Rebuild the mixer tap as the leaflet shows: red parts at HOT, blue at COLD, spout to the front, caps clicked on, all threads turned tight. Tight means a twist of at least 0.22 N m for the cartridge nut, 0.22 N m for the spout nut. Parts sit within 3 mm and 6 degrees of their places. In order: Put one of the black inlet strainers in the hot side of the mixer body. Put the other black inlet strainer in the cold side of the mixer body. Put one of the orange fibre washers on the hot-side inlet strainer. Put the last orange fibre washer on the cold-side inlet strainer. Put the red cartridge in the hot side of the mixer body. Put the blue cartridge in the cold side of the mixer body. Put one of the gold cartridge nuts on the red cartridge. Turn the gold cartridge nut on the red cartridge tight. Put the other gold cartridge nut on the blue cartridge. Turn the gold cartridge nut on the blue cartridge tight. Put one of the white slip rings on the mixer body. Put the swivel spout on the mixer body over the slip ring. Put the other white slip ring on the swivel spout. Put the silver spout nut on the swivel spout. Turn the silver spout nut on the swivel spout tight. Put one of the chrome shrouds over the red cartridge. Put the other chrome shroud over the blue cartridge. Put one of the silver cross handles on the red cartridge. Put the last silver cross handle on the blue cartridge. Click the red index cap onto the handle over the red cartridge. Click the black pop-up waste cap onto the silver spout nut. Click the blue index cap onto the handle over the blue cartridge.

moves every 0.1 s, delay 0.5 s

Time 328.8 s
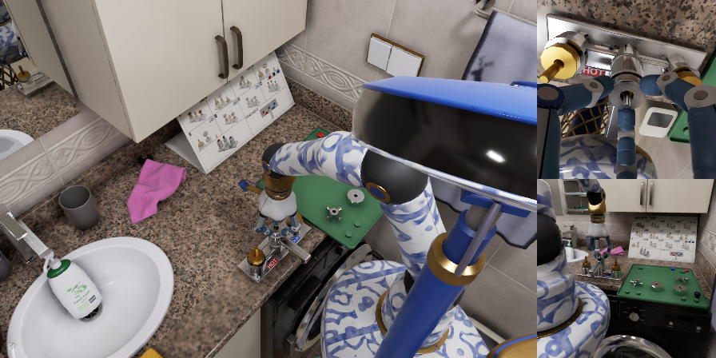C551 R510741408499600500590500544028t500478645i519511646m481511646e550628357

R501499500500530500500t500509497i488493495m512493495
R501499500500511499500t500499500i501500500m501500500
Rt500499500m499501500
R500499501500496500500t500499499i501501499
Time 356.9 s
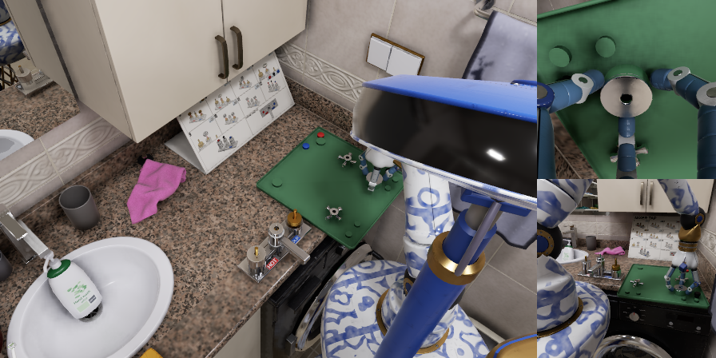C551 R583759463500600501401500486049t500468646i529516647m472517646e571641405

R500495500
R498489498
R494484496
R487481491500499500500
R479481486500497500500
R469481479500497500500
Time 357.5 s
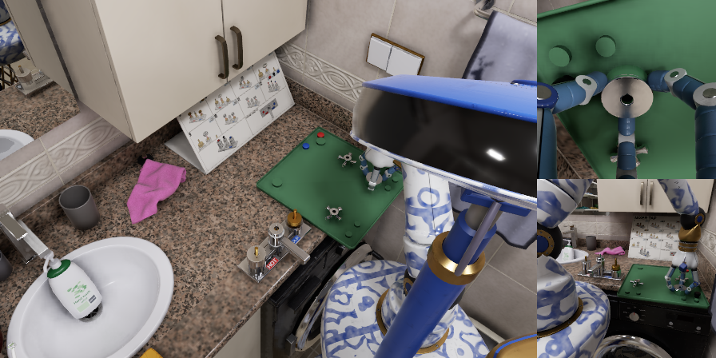C551 R583759463500600501401500486042t500472646i526515646m474515646e571641405

R460482473499497500500e487485470
R454482468499497500500
R450481466499497500500
R449479465499497500500
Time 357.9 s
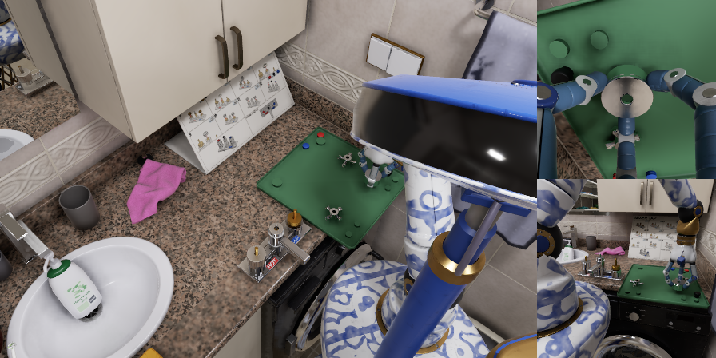C551 R580753461500600501401500486042t500472646i526515646m475515646e571637400

R449480465499497500500
R451481466499497500500
R454482469499497500500
R459485473500497501500
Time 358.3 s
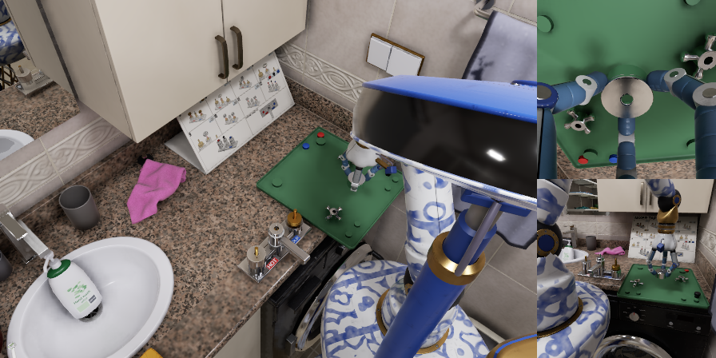C551 R564745450500600501402500481042t500472646i526515646m475515646e566630388

R466490477500497501500
R472494481499497501500
R478496486499497500500
R485498490499497500500
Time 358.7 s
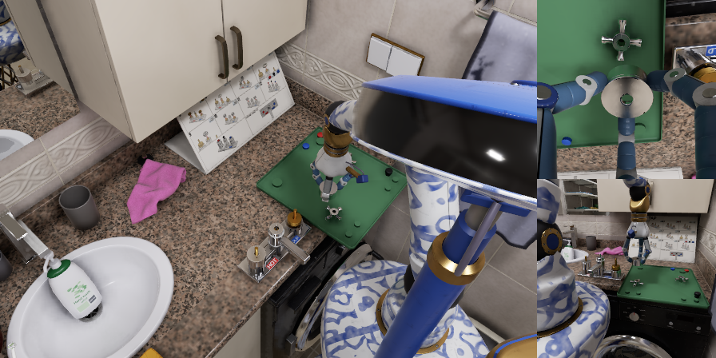C551 R543737436500600501403500477042t500472646i526515646m475515646e566626375

R491499494
R496500497
hold
hold
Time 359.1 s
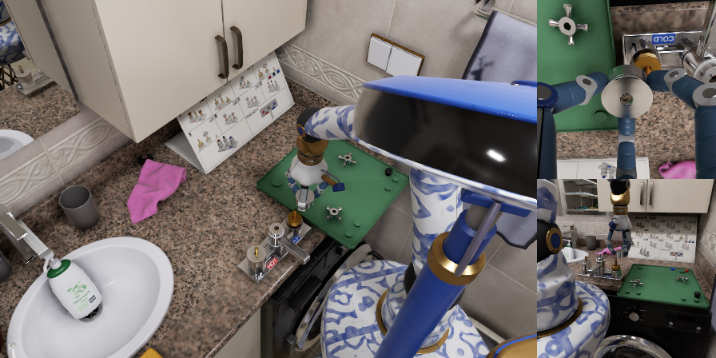C551 R527732425500600501404500473042t500472646i526515646m475515646e565624369

hold
R501504500
R501510500
R500518500
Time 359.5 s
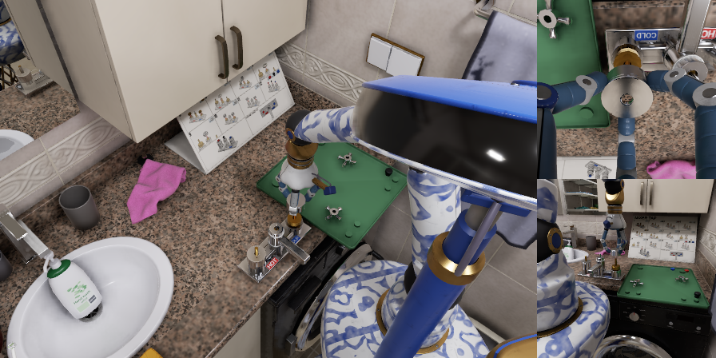C551 R523732422500600500404500470042t500472646i526515646m475515646e564625369

R500524500
R500525500
R501523500
R501519500e489505505
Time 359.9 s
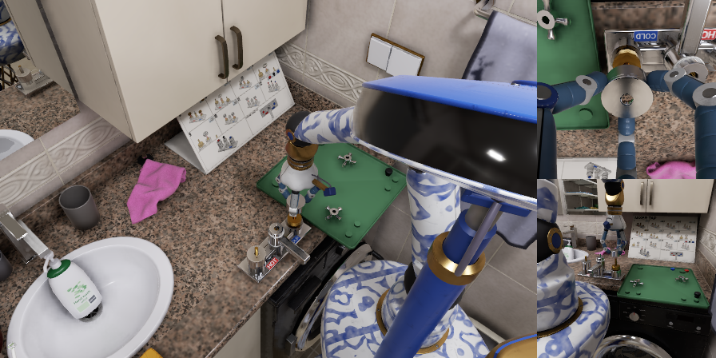C551 R523733422500600500404500470042t500472646i526515646m475515646e564625369

R500514500
R500509500
R500505500
R500502500
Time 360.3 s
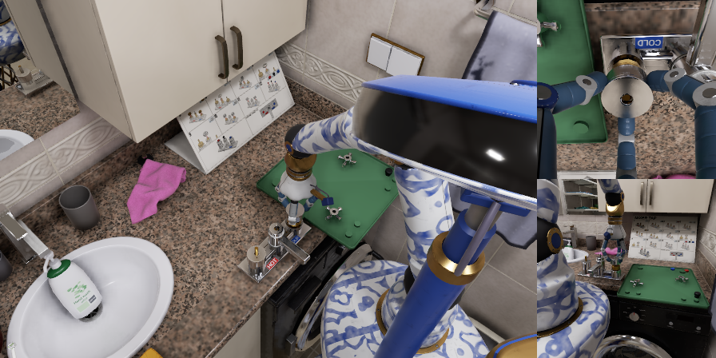C551 R523743422500600500404500471042t500472646i526515646m475515646e559627373

hold
hold
Rt500509497i488493496m512494496
Rt500503499i496498499m504498499
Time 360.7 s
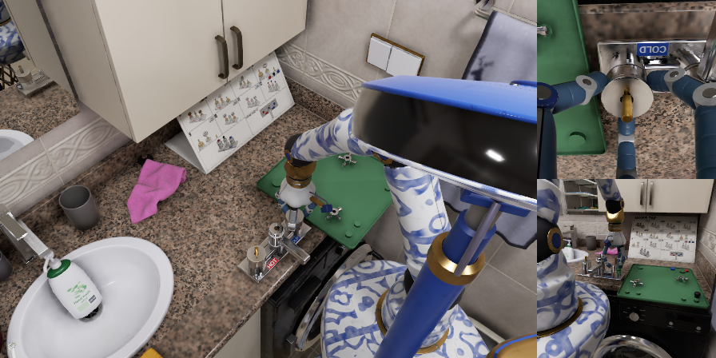C551 R523749422500600500404500470042t500472646i526515646m475515646e556629375

Rt500499500i501500500m499500500
Rt500499500i501501500m499500500
Rt500498500i501501500m499501500
Rt500498500i502501500m498501500
Rt500495500i504502500m496502500
Rm496502500
Rm498501500
Rt500498500m499501500
R500499500
R500495500
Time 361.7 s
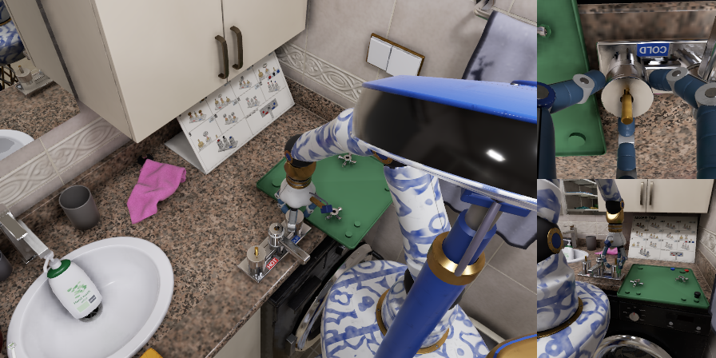C551 R523749422500600500404500470047t500469646i528516647m472516647e555629375

R500490500
R500480500
R501472500t500502500i497499500m502499500
R506471502500501500500t500505500i495498500m504498500
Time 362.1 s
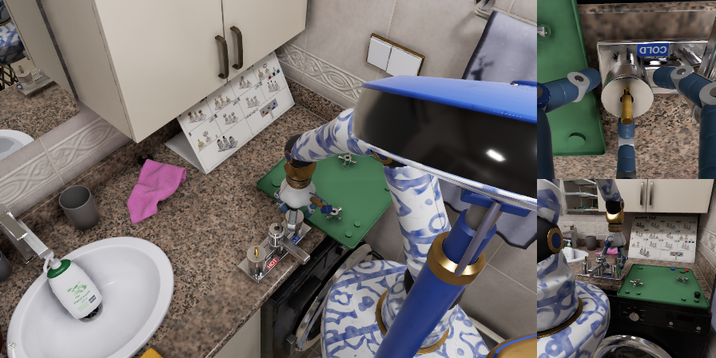C551 R523749422500600500404500470055t500464646i531518647m469518647e555629375

R512476504500503500500
R520485508500506500500t500505500i496497500m504497500
R527495510500508500500t500505500i496497500m504497500
R535508513500510500500t500502499i496498499m503498499
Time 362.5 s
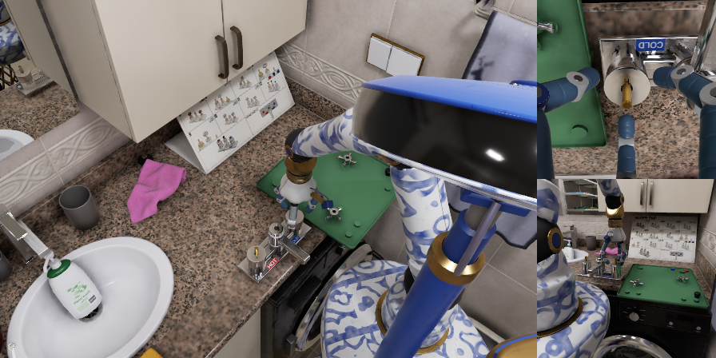C551 R523743422500600500404500470056t500464646i531518647m469518647e558628373

R539517515500511499500t500507498i491495497m509495497
R538523514500511499500t500501500i498499500m502499500
R534525512500510500500t500505499i493496498m507496498
R528521510500510500500t500498502i504502502m497502502
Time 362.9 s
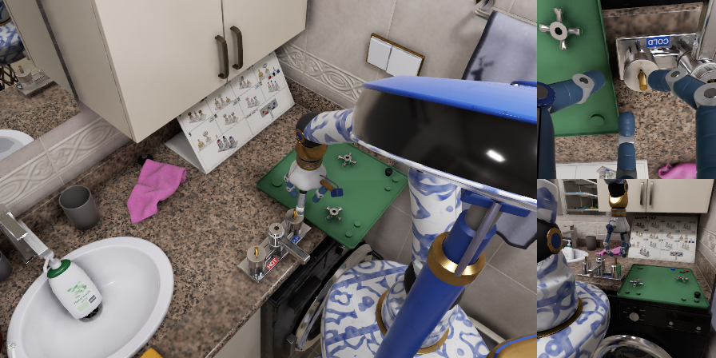C551 R529734425499600501403499476045t500470646i526515647m473515647e565624369

R522516508500510499500t500498501i504502501
R515511505500508499500
R508507503501506500500
R503503501
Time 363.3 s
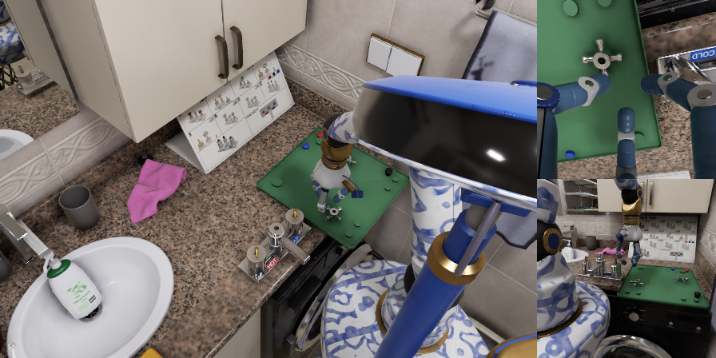C551 R545742430499600501400499492033t500474645i520512645m479512645e567625373

hold
hold
R500505500500501500500
R500510500500502500500e491504506
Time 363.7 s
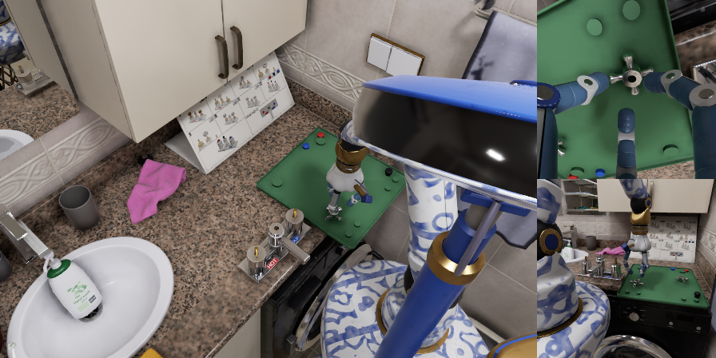C551 R553749433500600500400500505038t500473647i523514646m477513647e566627379

R500516500500502500500
R500520499500502500500
R501519500
R500516500t500503500i498499500m503498500
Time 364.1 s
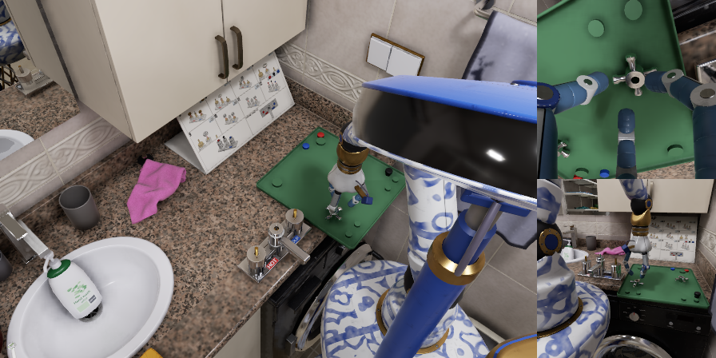C551 R554749434499600501400499507039t500473647i524514647m476514647e565627379

R500510500t500505500i496498500m505497500
R500506500t500505500
Rt500505500i496498500m505497500
Rt500505500i496497500m505497500
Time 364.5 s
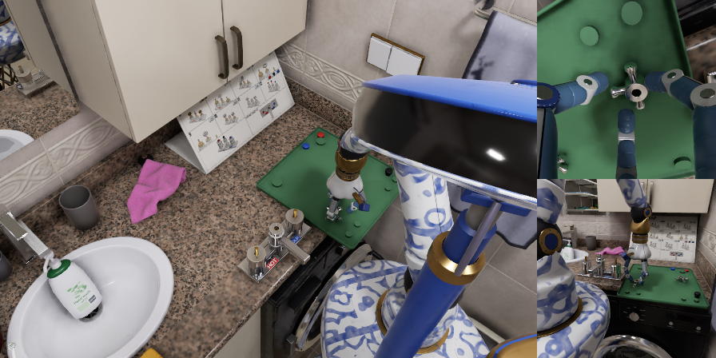C551 R554757433500600501400500510039t500473647i524514647m476514647e562630383

Rt500505500i496497500m505497500
Rt500505500i499500500m501500499
Rt500505500i500501500
Rt500505500
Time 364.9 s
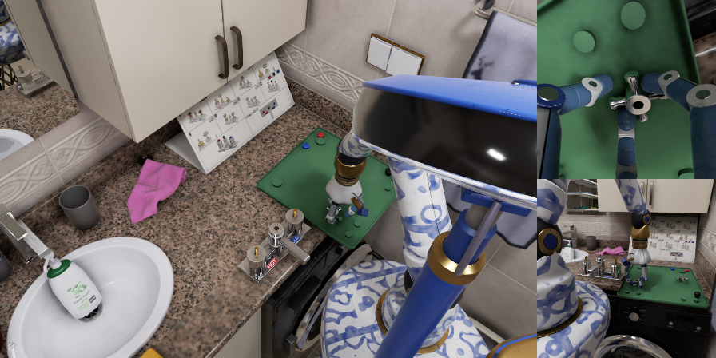C551 R554761434500600501400499510030t500478647i521512647m481511647e560632387

Rt500505500
Rt500505500
Rt500505500
Rt500505500
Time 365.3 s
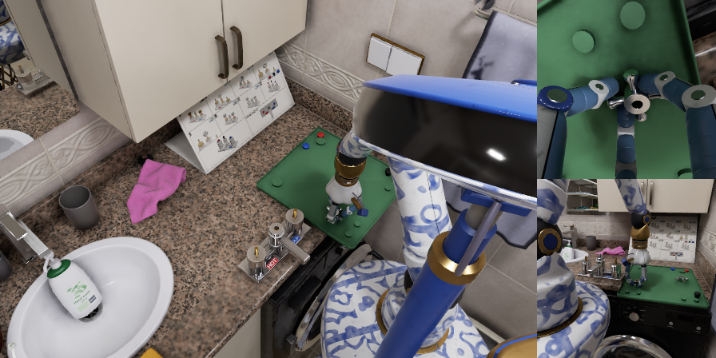C551 R554761434499600501400499510023t500484647i519510647m482509647e560632387

Rt500505500
Rt500502499i495497498m504498499
Rt500504496i490494495m509495496
Rt500508494i485491493m514492493
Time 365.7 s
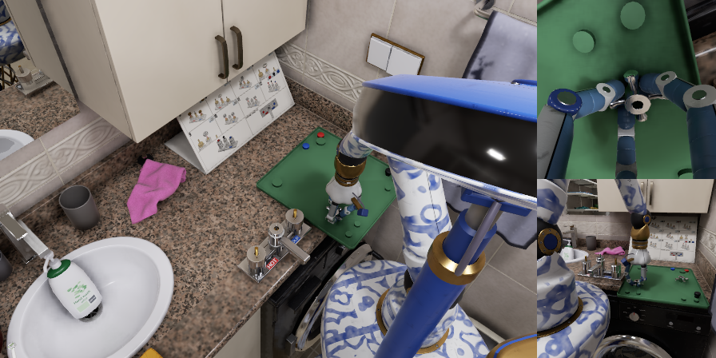C551 R554761434499600501400499510020t500490647i520511647m482510647e560632387

hold
Ri486494494
hold
hold
